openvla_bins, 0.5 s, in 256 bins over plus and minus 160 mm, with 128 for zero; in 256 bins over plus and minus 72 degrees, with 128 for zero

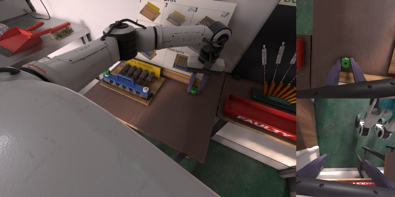R 432 209 132, 0 62 78, -79 -48 38, 128. L 219 -42 596, 0 62 78, -97 -18 14, 33. Base. Head 38 52. Camera 457, 0 -62 -78

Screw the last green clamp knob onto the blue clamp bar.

128 128 128 128 128 128 255 123 96 87 127 112 108 0 128 128 128 128 128
